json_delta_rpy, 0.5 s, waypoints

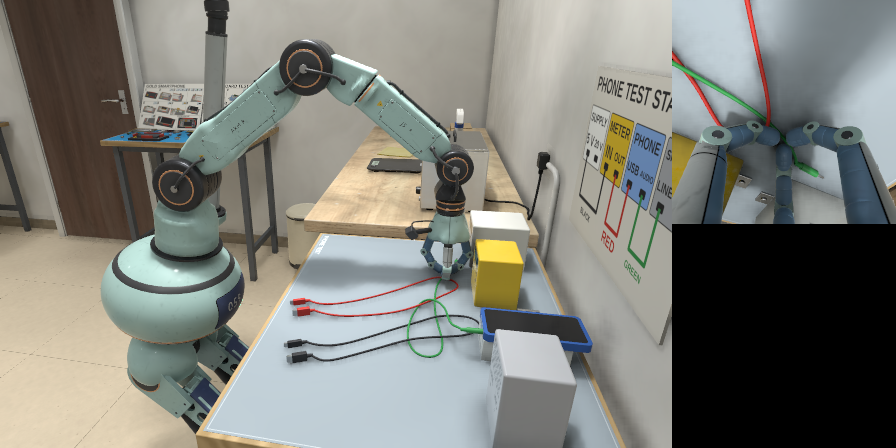R 545 42 2, 1 0 -100, -2 100 0, 9, tips 0 -14 133, 10 6 133, -11 6 133. Base. Camera 511 -870 489, -21 90 -38, 97 22 -2

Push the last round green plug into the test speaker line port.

{"arm": {"position": {"x": 0.0, "y": 0.8, "z": -0.7}, "grip": 0.00, "thumb": {"thumb_x": 0.0, "thumb_y": -3.1, "thumb_z": -0.1}, "index": {"index_x": -9.2, "index_y": -5.3, "index_z": -0.5}, "middle": {"middle_x": 7.7, "middle_y": -3.9, "middle_z": -0.6}}, "base": {"forward": 0.0, "left": 0.1, "turn_left": 0.0}}
